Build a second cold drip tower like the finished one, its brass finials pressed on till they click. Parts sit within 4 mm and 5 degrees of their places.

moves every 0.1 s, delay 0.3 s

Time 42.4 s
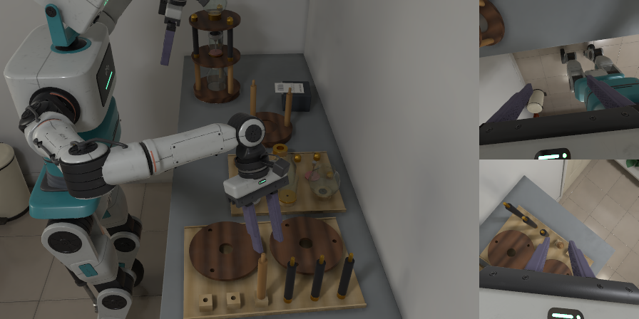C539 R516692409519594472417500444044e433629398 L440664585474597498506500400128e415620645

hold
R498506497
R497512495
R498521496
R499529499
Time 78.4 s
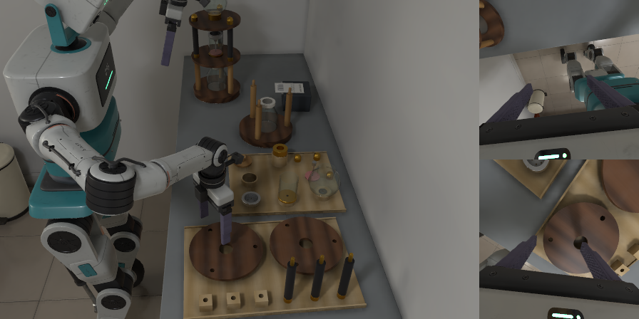C539 R483733459500600500555500417104e441642402 L441664585474597499505500400128e416620645

R500510500
R500515499
R500517499
R499515500
R499511500
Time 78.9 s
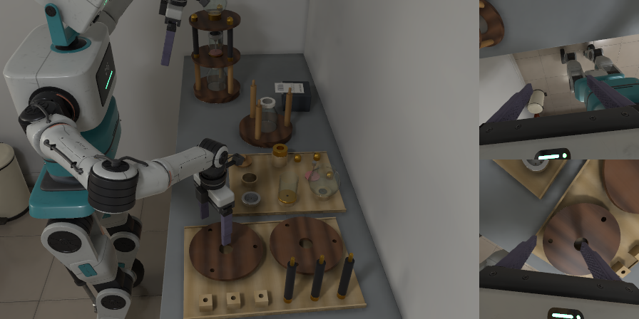C539 R483735459500600500555500417104e442642402 L441665585474597498506500400128e416620645

R500506499
R500503500
hold
hold
R500500500500500500473
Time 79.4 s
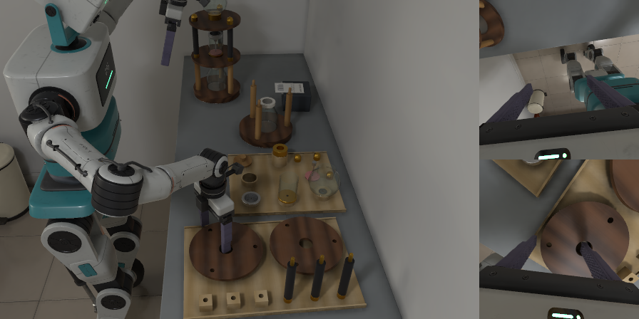C539 R483742459500600500555500417104e443645403 L441665585474597498506500400128e416620645

hold
hold
hold
hold
hold
R500498500
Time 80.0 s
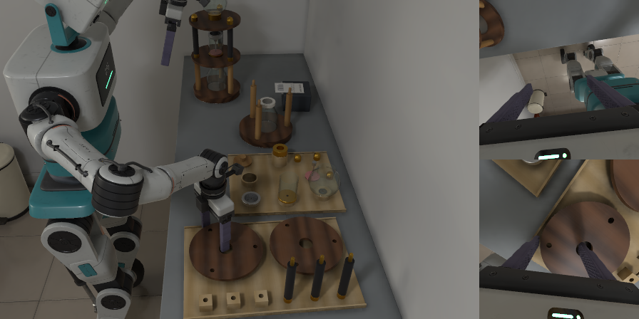C539 R483742459500600500555500417084e443645403 L441665585474597498506500400128e416620645

R500491500500500500492
R503483501500501500500
R512475504500505500500
R524469509500510499500
R534467513499513500500
R539467515499515500500e521485525
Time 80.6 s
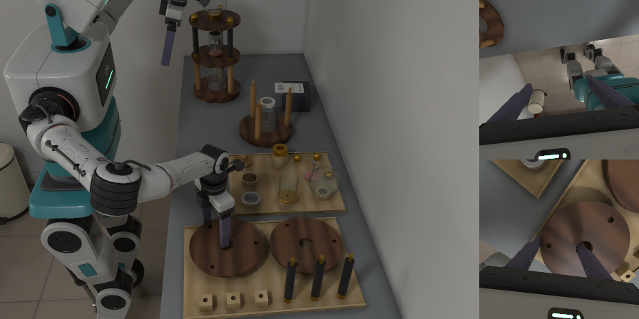C539 R484739459500600500555500416084e442644403 L441665585474597498506500400128e416620645

R540467516500516499500e520486526
R541466515500517499500e519487528
R541466515500517499500e520488532
R541466516499516499500e519490535
R540467516499516499500e518491538
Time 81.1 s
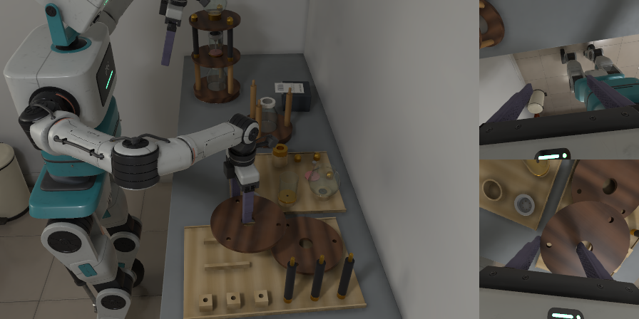C539 R504720467499600500529501404084e451637413 L441664585474597498505500400128e416620645

R540467515499516499500e517491543
R539468514500515499500e515494546
R536471512500514499500e513496550
R527479509499511499500
R518486506499508499500
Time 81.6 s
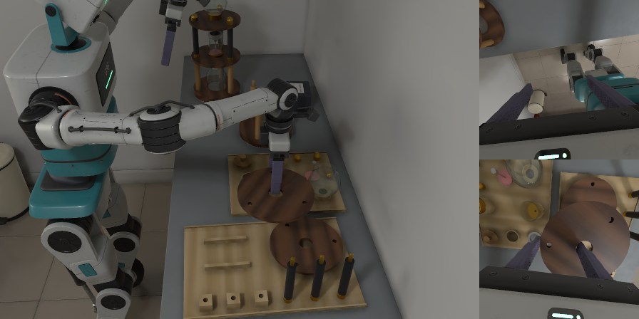C539 R526701476499600500498500400084e461632434 L441664585474597499505500400128e416620645

R510494502
hold
hold
hold
hold
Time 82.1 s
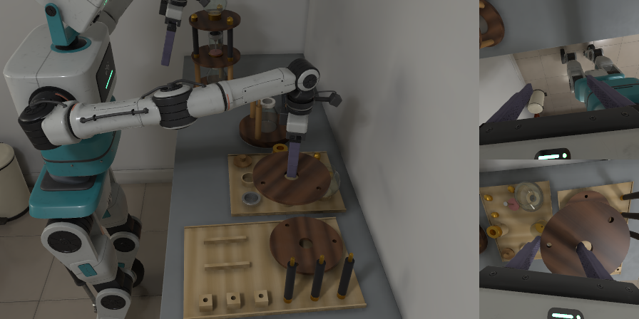C539 R536693480500600500483500401084e465632455 L441665585474597498505500400128e416620645

B500500505
B500500515
B500500527
R500499502 B500500538
L499500501 B500500547
